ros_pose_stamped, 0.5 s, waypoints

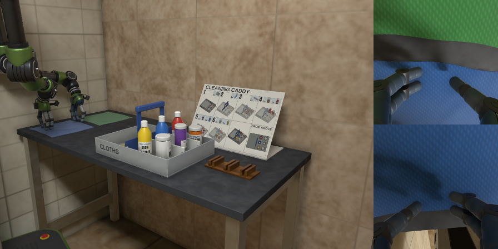R 233 185 33, 0 0 -100, 27 -96 0, 41, tips 0 -30 146, 12 28 147, -12 28 146. L 431 244 33, 0 0 -100, 26 -97 0, 41, tips 0 29 146, 12 -28 147, -12 -29 147. Base. Camera -110 -1564 489, 57 78 -26, 81 -59 0
right_pose: {position: {x: 0.2331, y: 0.1852, z: 0.0325}, orientation: {x: 0.991, y: 0.134, z: -0.003, w: 0.001}}
right_gripper: {position: 0.0406}
right_thumb: {thumb_x: 0.0000, thumb_y: -0.0295, thumb_z: 0.1456}
right_index: {index_x: 0.0115, index_y: 0.0281, index_z: 0.1467}
right_middle: {middle_x: -0.0115, middle_y: 0.0282, middle_z: 0.1463}
left_pose: {position: {x: 0.4307, y: 0.2438, z: 0.0326}, orientation: {x: 0.991, y: 0.132, z: 0.000, w: 0.002}}
left_gripper: {position: 0.0406}
left_thumb: {thumb_x: 0.0000, thumb_y: 0.0293, thumb_z: 0.1455}
left_index: {index_x: 0.0115, index_y: -0.0282, index_z: 0.1468}
left_middle: {middle_x: -0.0115, middle_y: -0.0286, middle_z: 0.1465}
base: {forward: 0.0000, left: 0.0000, turn_left: 0.000}

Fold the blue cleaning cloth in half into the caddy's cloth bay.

right_pose: {position: {x: 0.2330, y: 0.1853, z: 0.0202}, orientation: {x: 0.991, y: 0.134, z: -0.002, w: 0.000}}
right_gripper: {position: 0.0408}
right_thumb: {thumb_x: 0.0000, thumb_y: -0.0292, thumb_z: 0.1455}
right_index: {index_x: 0.0115, index_y: 0.0280, index_z: 0.1466}
right_middle: {middle_x: -0.0115, middle_y: 0.0283, middle_z: 0.1462}
left_pose: {position: {x: 0.4297, y: 0.2434, z: 0.0202}, orientation: {x: 0.991, y: 0.132, z: -0.001, w: 0.000}}
left_gripper: {position: 0.0407}
left_thumb: {thumb_x: 0.0000, thumb_y: 0.0292, thumb_z: 0.1454}
left_index: {index_x: 0.0115, index_y: -0.0283, index_z: 0.1468}
left_middle: {middle_x: -0.0115, middle_y: -0.0290, middle_z: 0.1464}
base: {forward: 0.0000, left: 0.0001, turn_left: 0.000}
